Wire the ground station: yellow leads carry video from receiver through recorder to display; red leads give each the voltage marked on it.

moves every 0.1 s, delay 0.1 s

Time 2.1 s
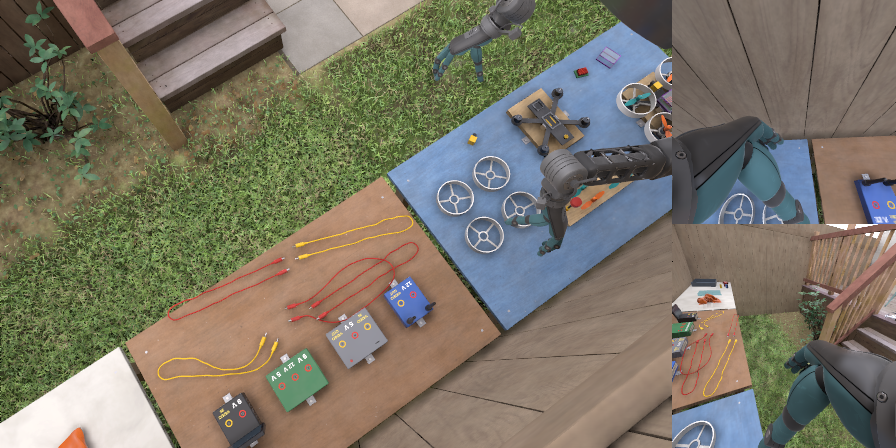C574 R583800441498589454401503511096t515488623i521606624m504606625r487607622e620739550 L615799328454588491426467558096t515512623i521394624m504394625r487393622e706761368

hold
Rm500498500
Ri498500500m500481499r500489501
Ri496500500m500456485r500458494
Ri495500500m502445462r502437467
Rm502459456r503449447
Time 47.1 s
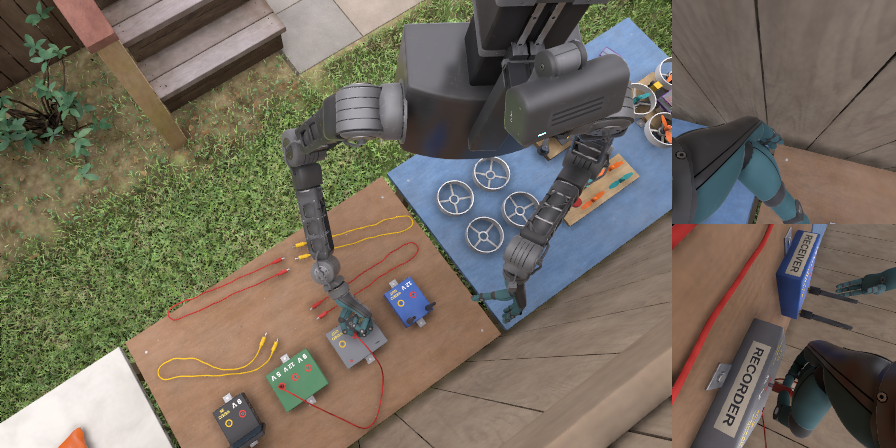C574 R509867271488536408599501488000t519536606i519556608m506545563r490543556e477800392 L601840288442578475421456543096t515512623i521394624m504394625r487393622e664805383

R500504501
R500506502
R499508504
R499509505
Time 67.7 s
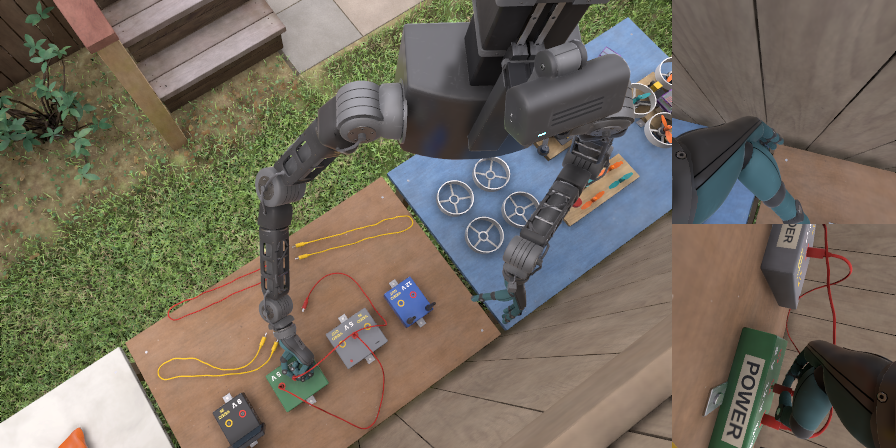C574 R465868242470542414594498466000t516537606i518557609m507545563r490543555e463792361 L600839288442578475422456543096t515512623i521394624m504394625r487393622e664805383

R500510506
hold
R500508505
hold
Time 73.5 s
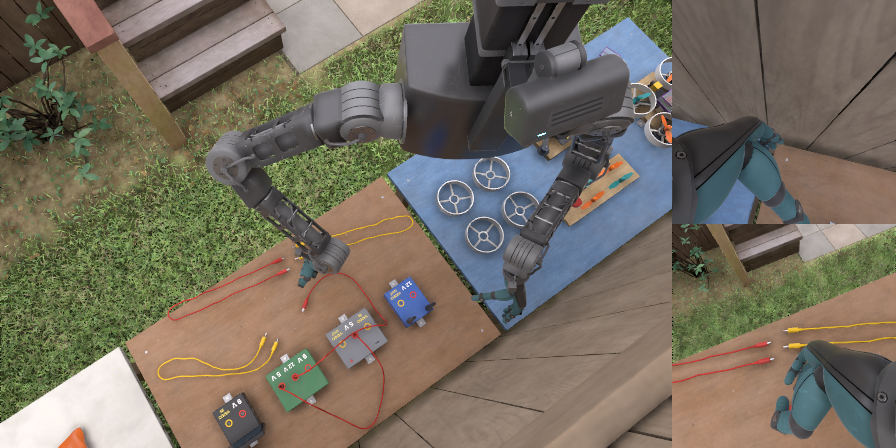C574 R470860313452568445504565576010t517529606i517565608m506543574r490540566e439763367 L601840288442578475421456543096t515512623i521394624m504394625r487393622e664805383

R506506525526488507500
R507508524527489505500
R507510523527489504500
R506513519525490503500
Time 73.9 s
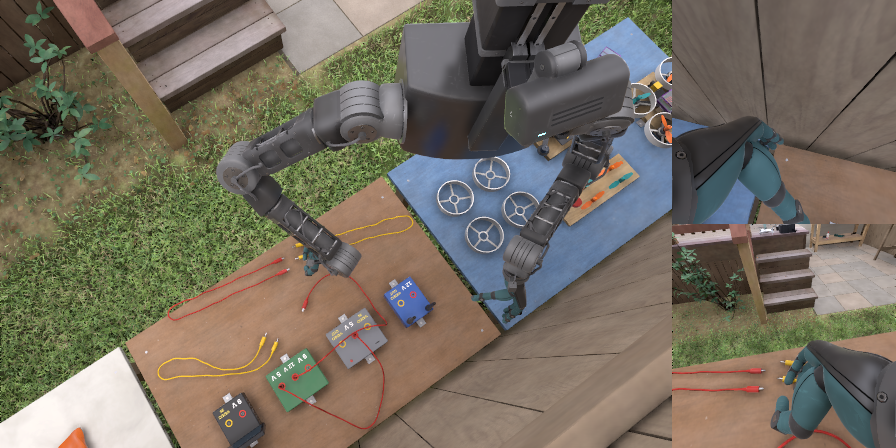C574 R473864324455582466485531594010t517529606i517565608m506543574r490540566e443770364 L601840288442578475421456543096t515512623i521394624m504394625r487393622e664805383

R506516515523492501500
R504517511517495500500
R501517507510497500500
R499516504505498500500
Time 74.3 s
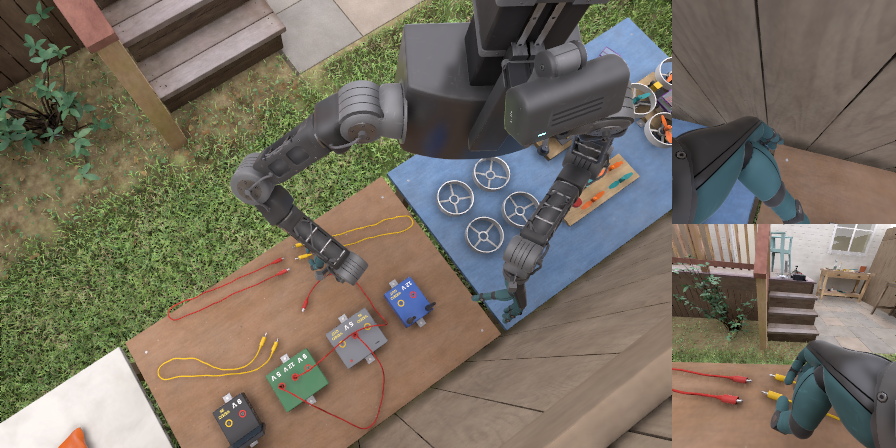C574 R475871331456589486474502597010t517529606i517565608m506543574r490540566e450778360 L601840288442578475421456543096t515512623i521394624m504394625r487393622e664805383

R498513501
R499510500
R499506500
R500503500
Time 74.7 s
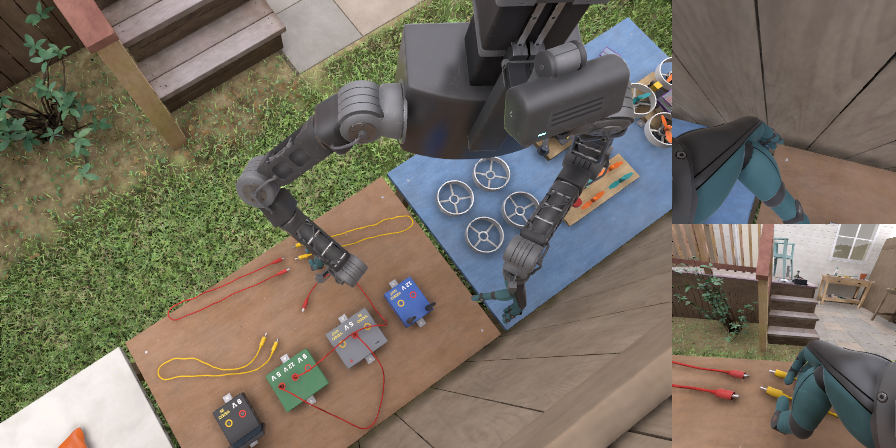C574 R475876332456589488473500596010t517529606i517565608m506543574r490540566e452781360 L601840288442578475421456543096t515512623i521394624m504394625r487393622e664805383

R500502500
hold
hold
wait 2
R497501502
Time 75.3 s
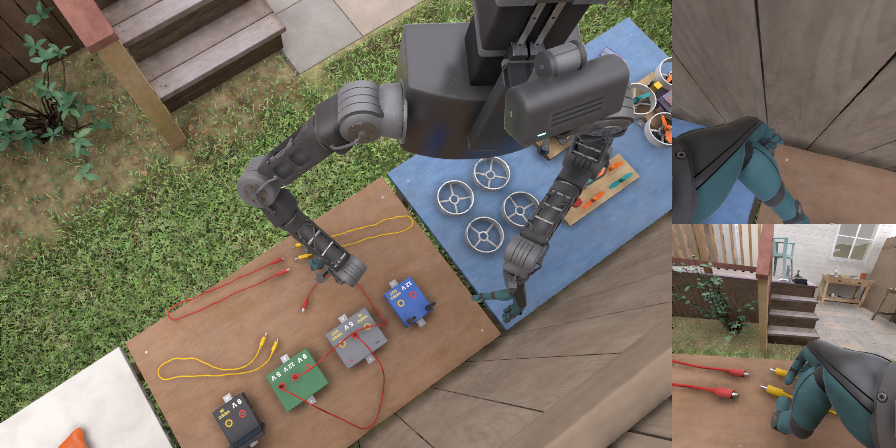C574 R475877332456589488473500596010t517529606i517565608m506543574r490540566e453782360 L601840288442578475421456543096t515512623i521394624m504394625r487393622e664805383

R494504503
R492508504
R492511504500501500500
R494513503
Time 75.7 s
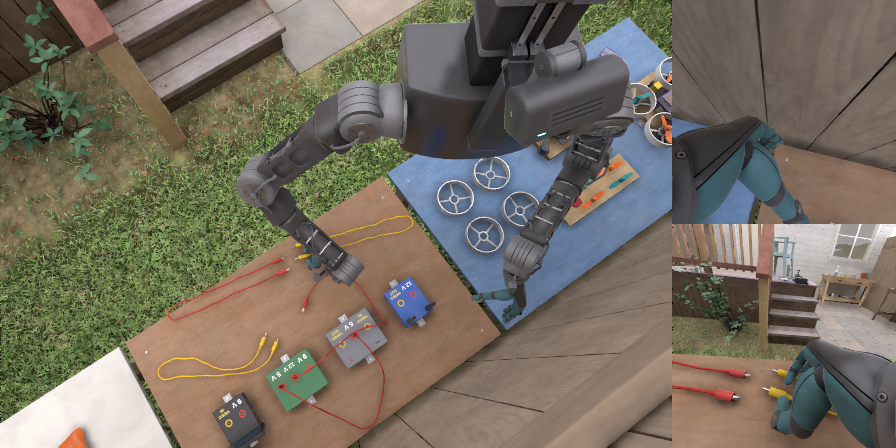C574 R472879333456589488473500596010t517529606i517565608m506543574r490540566e452782360 L601840288442578475421456543096t515512623i521394624m504394625r487393622e664805383

R497513502
R499511501
R499508500
R500506500
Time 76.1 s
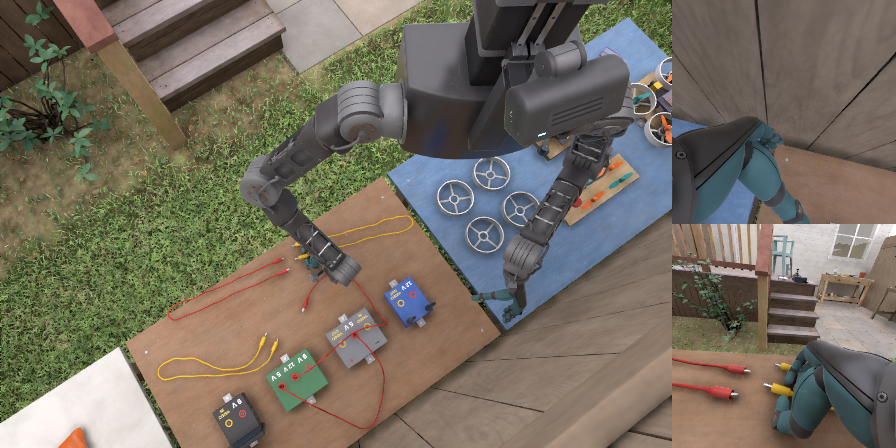C574 R471884334456589488474500597010t517529606i518565608m506543574r490540566e454783360 L601840288442578475421456543096t515512623i521394624m504394625r487393622e664805383

R500504500
Rt500499501
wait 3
Rt499499502
hold
hold
Rt499504501i500495500
